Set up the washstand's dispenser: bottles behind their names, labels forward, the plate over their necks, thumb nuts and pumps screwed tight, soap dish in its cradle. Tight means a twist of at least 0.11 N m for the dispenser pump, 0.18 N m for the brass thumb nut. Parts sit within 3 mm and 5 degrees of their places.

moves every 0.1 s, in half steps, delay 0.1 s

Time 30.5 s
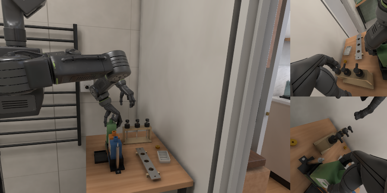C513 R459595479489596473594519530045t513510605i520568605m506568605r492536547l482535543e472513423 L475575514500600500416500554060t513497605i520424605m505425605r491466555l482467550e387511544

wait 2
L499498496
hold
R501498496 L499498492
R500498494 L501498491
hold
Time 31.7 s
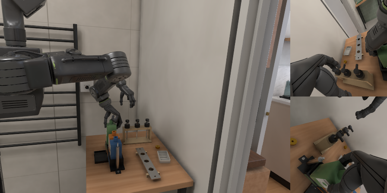C513 R460596478489596473594519530045t513510605i520568605m506568605r492536547l482535543e473513422 L475575513500600500416500554060t513497605i520424605m505425605r491466555l482467550e387511543

R505514503
R503530501
R502544499e499542504
R499550498t502516497i499491499m499492498e500552500
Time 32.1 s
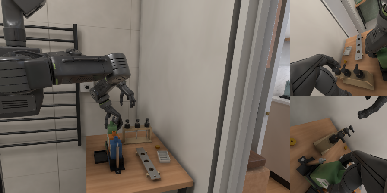C513 R460598479491596473594517531045t513510605i520568605m506568605r492536547l482535543e472515423 L475575513500600500416500554060t513497605i520424605m505425605r491466555l482467550e387511543

R499540496t500506500i500497500m500497500
R499524496t500499500i500501500m500501500
Ri500501500m500501500
Rt500499500i500502500m500502500
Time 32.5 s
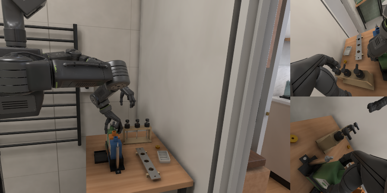C513 R460605479491596473594517531048t513508605i520570605m506569606r492536547l482535543e472521423 L475575513500600500416500554060t513497605i520424605m505425605r491466555l482467550e387511543

Rt500499500i500502500m500502500
Rt500495500i500505500m500505500r500500501l500500501
Rt500495500i500505500m500505500r500498503l501498502
Ri500503500r500498506l500499504
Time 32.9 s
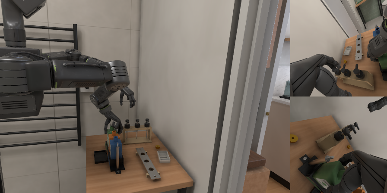C513 R460605479491596473594517531056t513505605i520574606m506573606r492535548l482535543e472522423 L475575513500600500416500554060t513497605i520424605m505425605r491466555l482467550e387511543

R499496498l500499503
R499480498r500500505e501482502
R499458498r500500505l500499504e500464500
R499436496t500505500i500498500m500497500r500500502e503444495
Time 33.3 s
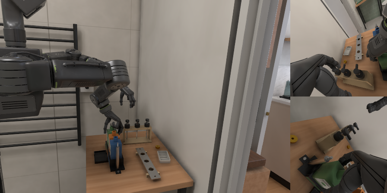C513 R460603479491596473594517531060t513503605i520575606m506575606r492534554l482533547e472521423 L475575513500600500416500554060t513497605i520424605m505425605r491466555l482467550e387511543

R504424492t500511500i499495500m499495499r500501498l501500500e503434491
R526424477504502499500t500501500i500499500m499500500r500501500l501500501
R554434459510502497500i500501500m500502500r500500501e527432447 L497500497500498500500t500498500i500502500m500503500
R588460436515502495500l500500501e539436420 L487508498502488499500t500493500i500504500m500505500
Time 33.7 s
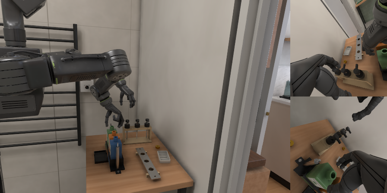C513 R462593478492596474594516531052t513508605i520573606m505573605r492534555l482532549e473512422 L475575513500600500416500554060t513497605i520425605m505425605r491466555l482467550e387511543

R614486417519504494500e547454399 L474520498502474499500t500491500i500504500m500505500
R627514406521504493500i500501500e551480385 L453542498503452501500t500497500i500504500m500505500
R632534401523504493500t500499500e549506379 L434562498501434502500t500497500i500505500m500504500e454508515
R629554404522502491500e547536378 L422582498500422500500t500498500m500503500
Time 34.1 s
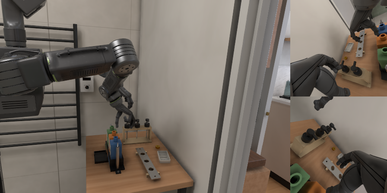C513 R480591466494599484595510530057t513505605i520574606m505574605r492534556l482532550e480504408 L471580514499600501408499540048t513490605i520430605m505431605r491466555l482467550e384509544

R623572407520502491500e543580368 L415600498497416499500t500495500i500502500
R613590415518502492500 L422610498499416496500t500499500i500501500
R599604424517502493500 L430618499501422496500t500496500i500503500m500503500
R573600441e506610422 L445622499501436496500t500501500i500501500m500501500
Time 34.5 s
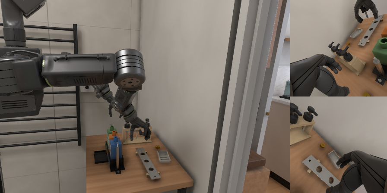C513 R499602454498600495595504530058t513504605i520575606m505574605r492534556l482532550e487512388 L458595514498600500400498498042t513487605i520433605m505433605r491466555l482467550e376517546

R546588460507500496500e499600446 L458620501501452496500
R522560478e496576468 L470604499501468497500m500499500
L483580499m500499500
L489550499
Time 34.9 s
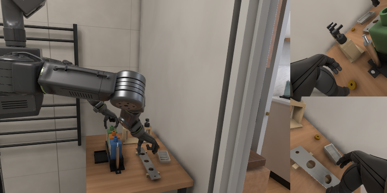C513 R507614448500600499595501530058t513504605i520575606m505574605r492534556l482532550e488527378 L452613514500600500404500472041t513488605i520434605m505434605r491466555l482467550e375530546

hold
hold
hold
L499500498
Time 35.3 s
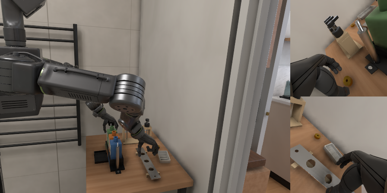C513 R507615447500600499595500530058t513504605i520575606m505574605r492534556l482532550e487529378 L451618514500600500405500470042t513488605i520434605m505434605r491466555l482467550e376534545

hold
hold
hold
hold
R500498500502500499500 L498498501
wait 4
R497516499t500504500i500496500m500495500 L502514499t500495500i500505500m500505500
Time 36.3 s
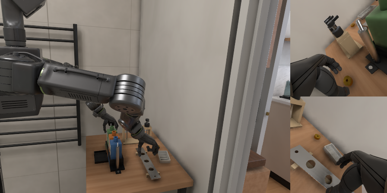C513 R507615448500600500595500530058t513504605i520575606m505574605r492534556l482532550e487529377 L451618514500600500405500470042t513488605i520434605m505434605r491466555l482467550e376534545

R497534497 L502530499
R497548499t500504500i500496500m500495500 L502544499t500495500i500505500m500505500
R497550499t500504500i500496500m500495500 L501546497499500498500t500495500i500505500m500505500
R497536499t500504500i500495500m500495500 L501534497t500495500i500505500m500505500
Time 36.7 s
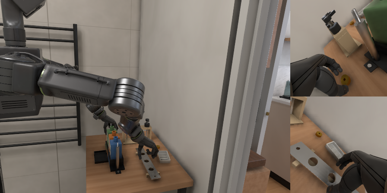C513 R507620448500600500595500530049t513508605i520570606m505569605r492534556l482532550e487532378 L452623515500600500405500470031t513483605i520439605m505439605r491466555l482467550e377536544

Rt500504500i500495500m500495500 Lt500495500i500506500m500505500
Rt500504500i500495500m500495500 Lt500494500i500506500m500505500
R497502497t500504500i500495500m500499500 L497500499500500500500t500495500i500506500m500505500
Rt500499500i500494500 L497500499t500500499i500501500m500505500
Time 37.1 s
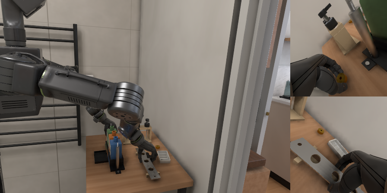C513 R507624448500600500595500530040t513512605i520564606m505564606r492534556l482532550e486535379 L452626514500600500405500470020t513478605i520445606m505445606r491466555l482467550e378539543

Rt500504499i500498499m500497499 Lt500494498i500504499m500502499
Rt500513498i499495499m500493498r500500498l500501499 Lt501485496i499507498m500504498r500500498l500500499
Rt501522495i499492498m500490497l500500498 Lt502477493i498510497m500507496l500500498
Rt501522495i499490498r500500497l501500498 Lt503476492i498511496m500509496r500500497
